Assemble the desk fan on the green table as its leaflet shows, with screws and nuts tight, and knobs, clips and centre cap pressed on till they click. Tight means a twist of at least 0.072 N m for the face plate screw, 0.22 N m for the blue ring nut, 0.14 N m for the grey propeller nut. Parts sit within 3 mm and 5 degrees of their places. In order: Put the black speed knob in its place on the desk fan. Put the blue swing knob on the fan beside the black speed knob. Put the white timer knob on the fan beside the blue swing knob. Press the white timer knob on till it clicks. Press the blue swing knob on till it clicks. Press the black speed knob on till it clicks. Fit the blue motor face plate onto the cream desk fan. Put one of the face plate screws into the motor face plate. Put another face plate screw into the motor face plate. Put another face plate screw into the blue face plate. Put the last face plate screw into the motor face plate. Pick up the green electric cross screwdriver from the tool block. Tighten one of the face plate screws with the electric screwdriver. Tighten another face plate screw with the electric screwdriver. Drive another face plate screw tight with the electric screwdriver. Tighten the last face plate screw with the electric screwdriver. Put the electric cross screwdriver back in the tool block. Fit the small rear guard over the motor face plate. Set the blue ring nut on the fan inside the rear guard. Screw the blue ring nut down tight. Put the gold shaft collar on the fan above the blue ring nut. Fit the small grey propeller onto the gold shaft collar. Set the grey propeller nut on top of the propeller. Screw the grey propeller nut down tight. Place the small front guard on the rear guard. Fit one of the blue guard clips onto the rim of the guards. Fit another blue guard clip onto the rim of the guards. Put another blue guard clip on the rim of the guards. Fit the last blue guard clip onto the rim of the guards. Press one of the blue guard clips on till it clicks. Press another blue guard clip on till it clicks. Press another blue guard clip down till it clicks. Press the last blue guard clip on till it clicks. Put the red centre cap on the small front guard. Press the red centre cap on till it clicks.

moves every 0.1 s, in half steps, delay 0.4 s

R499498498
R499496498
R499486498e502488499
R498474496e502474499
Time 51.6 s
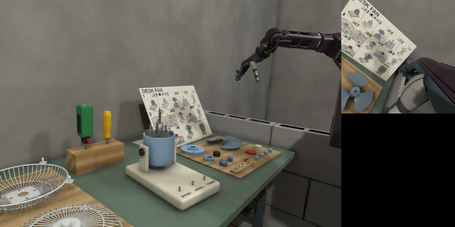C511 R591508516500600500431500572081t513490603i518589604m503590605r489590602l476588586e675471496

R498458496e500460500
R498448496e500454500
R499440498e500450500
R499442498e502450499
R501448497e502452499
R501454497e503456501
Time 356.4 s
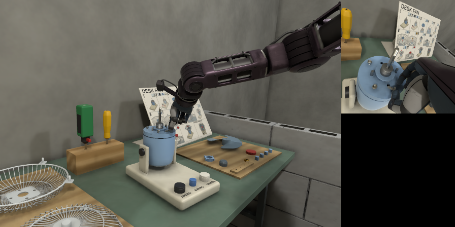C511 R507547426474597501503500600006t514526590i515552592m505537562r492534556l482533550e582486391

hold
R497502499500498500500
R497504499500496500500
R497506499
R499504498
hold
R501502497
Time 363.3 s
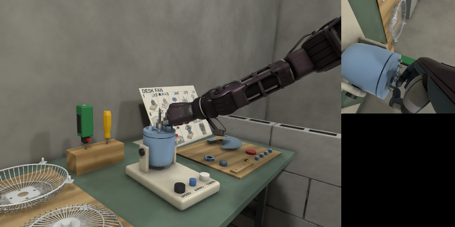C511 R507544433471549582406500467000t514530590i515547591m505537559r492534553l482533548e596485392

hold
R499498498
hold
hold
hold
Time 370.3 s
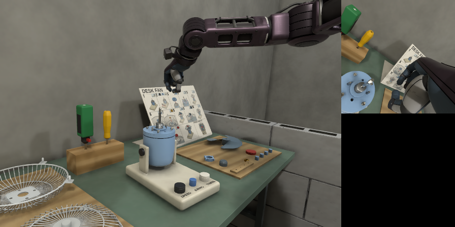C511 R507517433504599511455492589005t515527590i515552592m505536562r492534555l482533550e584471396

R501494497
hold
hold
hold
B502500503
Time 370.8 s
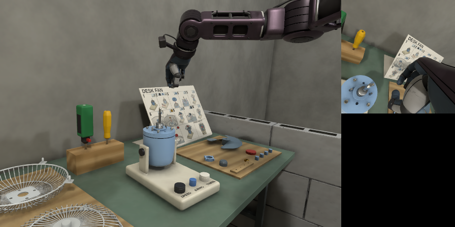C511 R507515433500600501468499595005t515527590i515552592m505536562r492534555l482533550e582469396

B508498512
B517496527
B526493542
B534492555
B541491565
B547490573
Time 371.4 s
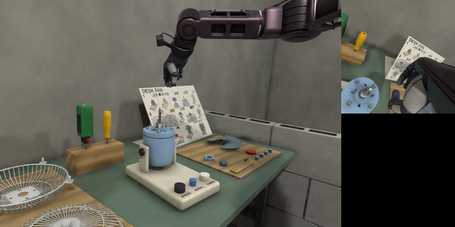C511 R501514432499600501465499594005t515527590i515552592m505536562r492534555l482533550e576469398

B548490577
B548490577
B546491574
B543491567
B536492556
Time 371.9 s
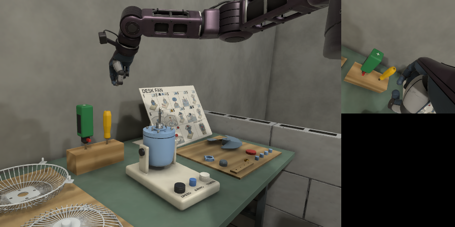C511 R453515427499600500444499583005t515527590i515552592m505536562r492534555l482533550e535469410

B528494545
B518496530
B509498515
hold
hold
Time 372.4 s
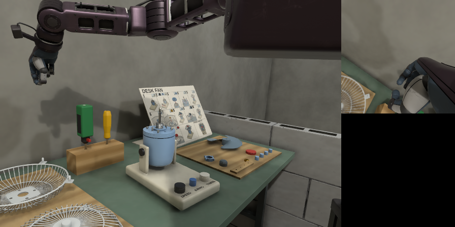C511 R409516411500600500427500569005t515527590i515552592m505536562r492534555l482533550e493469412

hold
hold
hold
hold
hold
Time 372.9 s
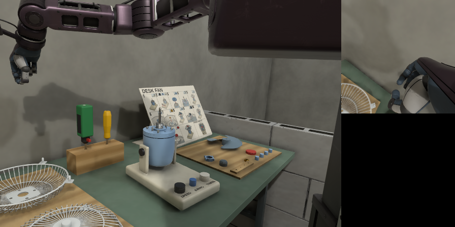C511 R406515408499600500425499567005t515527590i515552592m505536562r492534555l482533550e489469412

hold
Rt500498503i500502503m500500502
Rt500490510i498513511m499500513r500498506l500500502
Rt500478514i499525514m498514533r499504528l501499518
Rt499469511i501530509m498541540r497527545l498514537
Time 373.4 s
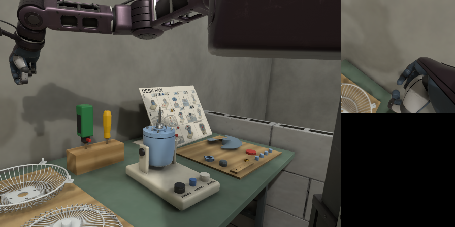C511 R405515408499600500425499567005t515527590i515552592m505536562r492534555l482533550e489469412

Rt500474504i503524501m499551529r497554539l494543537
Rt498483499i504510499r499553520l492551521
Ri503505498m500520500r500529503l495539502
Ri502502499m500507499r501513498l499520494
Rt500503501i501499501m500498500r500501499l501504498
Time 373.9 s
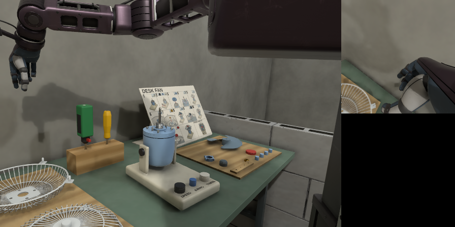C511 R405515408499600500425499567067t514497605i515584605m503569605r489556600l480545586e489469412

R510500509t500509501i500491501m500488500r500491499l501496502
R524502525t500511501l501496502
R543506549t500506500i500494500m500495500r500496500l500496502
R560508570t500504500i500496500m500498500r500498500
R570510583t500504500i500496500m500498500
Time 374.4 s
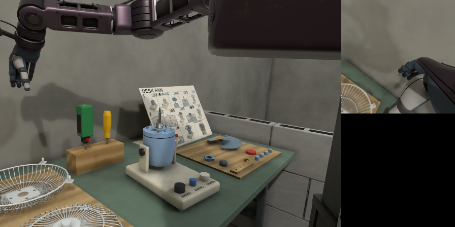C511 R405515408499600500425499567079t513493604i518586605m503584605r490585603l477582589e489469412

R574512588t500501500i500498500m500499500r500499500
R572512587t500501500r500499500
R570514583
R563512576
R553514562
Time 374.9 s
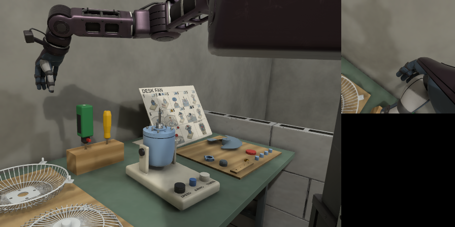C511 R418517424499600500425499567062t513502605i518576605m503576605r489578602l477578591e503469421

R536518543
R519526520e515498505
R507522506
hold
hold
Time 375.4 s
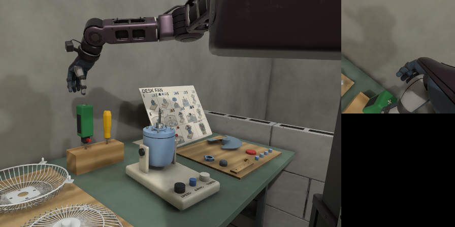C511 R432521441499600500425499566062t513502605i518577605m503577605r490577602l477578591e517468427

hold
R501516497500498500500
R502536495500496500500
R502554495500494500500
R503562497
R501564497
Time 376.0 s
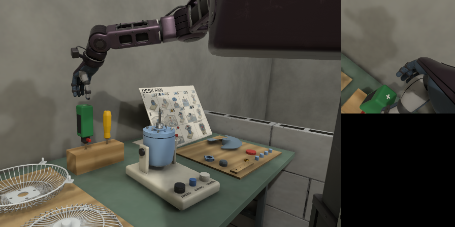C511 R433524442499600500425499567062t513502605i518577605m503577605r490577602l477578591e518468427

R501562497
R501550497
R502538499
R501520497
hold
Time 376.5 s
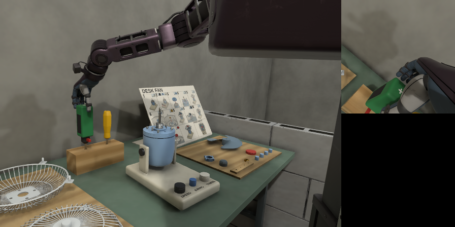C511 R433538442499600500423500564062t513502605i518577605m503577605r490577602l477578591e516474425

hold
hold
Rt500504500i500494500m500495500r500495500l500495501
hold
Rt500504500i500494500m500495500r500495500l500495501
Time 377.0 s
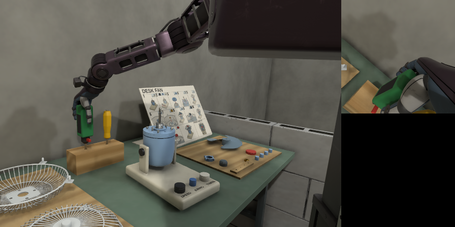C511 R433544442499600500424499564062t513502605i518577605m503577605r490577602l477578591e515476424

Rt500504500i500494500m500495500r500495500l500495500
Rt500504500i500495500m500495500r500495500l500495500
Rt500504500i500495500m500495500r500495500l500495500
Rt500504500i500495500m500495500r500495500l500495500
Rt500504500i500495500m500495500r500495500l500495500
Rt500504500i500501500m500495500r500495500l500495500
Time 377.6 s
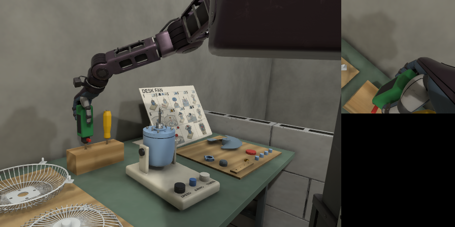C511 R433544442499600500424499564050t513507605i518569605m503570605r490571602l477570592e515476424

Rt500504500i500502500m500495500r500495500l500495500
Rt500505500i500497500m500499500r500494500
Rt501518496i500489498m500496498r500497499
Rt502531491i499483496m500492497r500496499
Rt502534489i499482496m500491497r500495499
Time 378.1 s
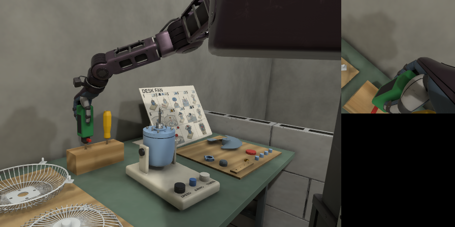C511 R433544442499600500424499564040t513511605i518565605m503564606r490563602l477563592e515476424

R501486497t502534489i499481495m500489497l500498500
R501464497i500480495
R504432498500498500500r501494499
R509402496500496500500m501489497
R528388495500490500500
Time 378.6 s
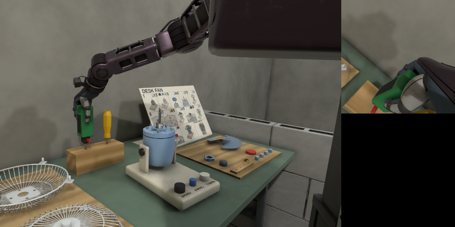C511 R433544442499600500423499564036t514514604i517563605m503563605r489562602l477560592e515476424

R552388495500480500500
R579408497500470500500
R597426498500462500500t500534488
R607444496500458500500
R609452495500456500500
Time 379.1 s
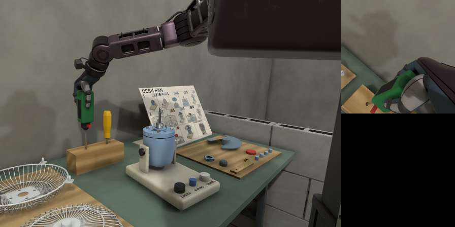C511 R436526442499600500421499561036t514514605i517563605m503562605r489561602l476558592e523467428

R609454495500456500500
R611454496499456498500e607460481
R609454495499456498500e598468474
R609456495499456498500e595476468
R605456497500456500500e587482465
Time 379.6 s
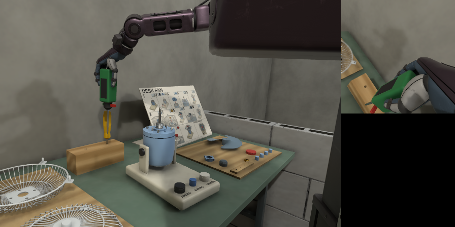C511 R458512442499600501406499534036t514514605i518563605m503562605r489561603l476558592e550456429

R602456496500458500500e578492465
R594460497500462500500
R583464495499466498500
R562480498499474498500
R538500497499482498500
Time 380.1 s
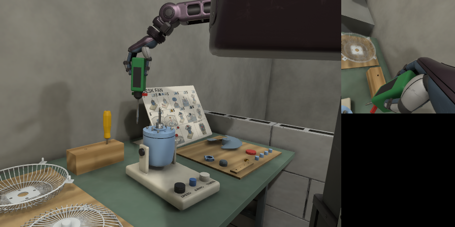C511 R484502441499600501400499499036t514514605i518563605m503562605r489562603l476558592e572450421

R517512499
hold
R501500497500500500500
Rt499534488
hold
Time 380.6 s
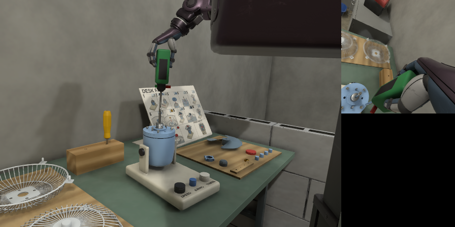C511 R499497441499600501403499477036t514514605i518563605m503562605r489562603l476558592e580451417

hold
R497498499
R496500500
R495504498
R495508498
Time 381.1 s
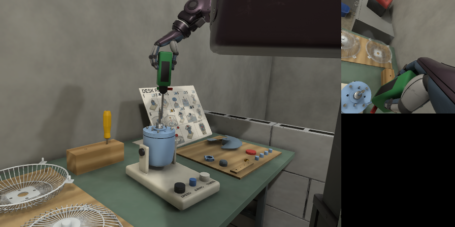C511 R500498441499600500403499477036t512514604i518562605m503562605r489562603l476558592e580451416

R497512497
R497512499500502500500
R497510499
R498510496
R498510496
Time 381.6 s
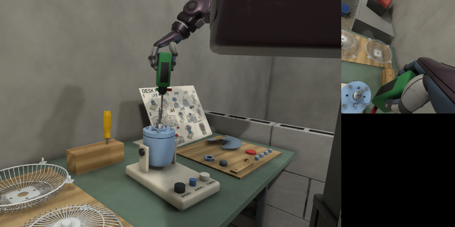C511 R499500441499600500403499477036t512514604i518562605m503562605r489562603l476558592e580451417

R498510496502502499500
R499510498t502534489i500481495r501493498
R498510496500502500500
R499512498
R499512498500502500500
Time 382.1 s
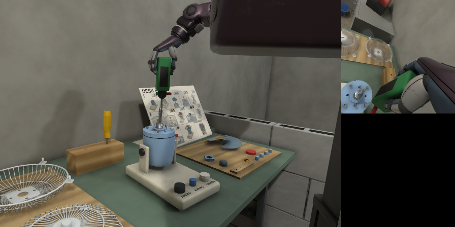C511 R499503441499600500402499478036t512514604i518562605m503562605r489562603l476558592e579451417

Rr500494499
R498510501499502498500
hold
R497508499499502498500
hold
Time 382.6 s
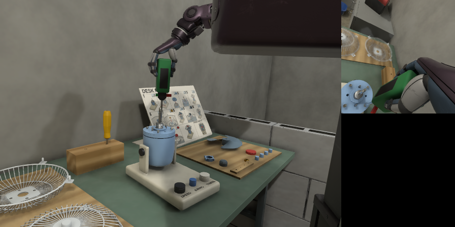C511 R499504441499600501402499480036t512514604i518562605m503562605r490562602l476558592e580451417

hold
hold
R499510498499502498500
hold
R500508500500502500500t503534488r500494498
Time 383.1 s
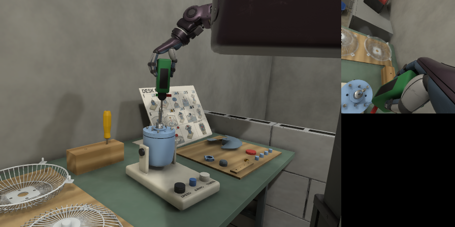C511 R499504441499600501402499481036t512514604i518562605m503562605r490562602l476558592e580451417

R498508501500502500500
hold
R497508499499502498500
hold
hold
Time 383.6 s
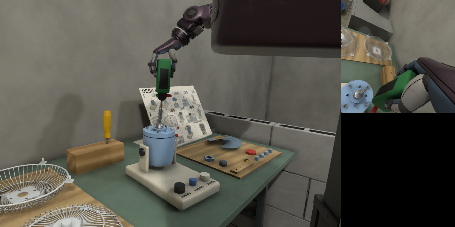C511 R499504441499600501402499482036t513514604i518562605m503562605r489562602l476558592e580451417

R497510499500502500500
hold
hold
R500508500499502498500
hold
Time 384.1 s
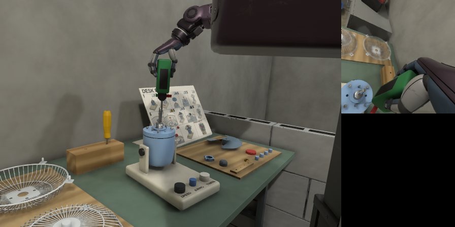C511 R499504441499600500401499483036t513514604i518562605m503562605r489562602l476558592e580451417

hold
hold
R499510498501502497500
hold
R499508498499502498500
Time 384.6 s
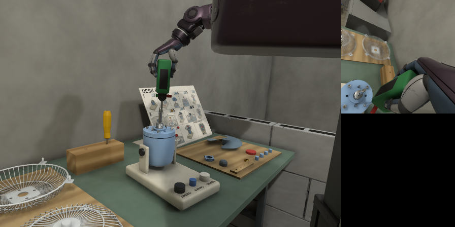C511 R499504441499600500401499485036t513514604i518562605m503562605r489562602l476558592e580451417

R497508499500502500500
hold
R499510498499502498500
R499510498499502498500
hold
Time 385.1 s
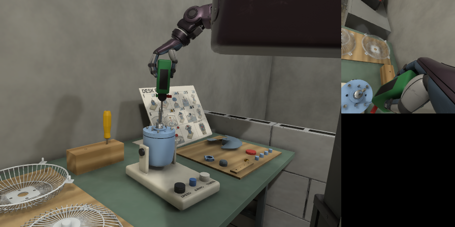C511 R499505441499600501401499486036t513514604i518562605m503562605r489562602l476558592e580451416

hold
R497508499499502498500
hold
R497510499
R499510498500502500500
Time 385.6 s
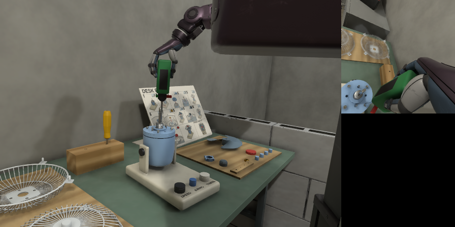C511 R499505441499600501401499487036t513514604i518562605m503562605r489562602l476558592e580450416

Rt504535489i498482495r501495499
R496498502499500498500
R497498503499500498500t513536489i498486496r500494499
hold
Rt520537489i499488497r499493499
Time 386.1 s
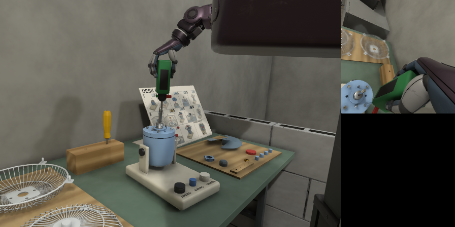C511 R499505440499600500401499488036t507513604i519560605m504562605r490564602l476558592e581450416

hold
R497500499502500499500t522537488
R497500499502484499500
R497500499502476499500t522537487i498486496r498493499
R497500499500482500500t515536487i498483495r499494499
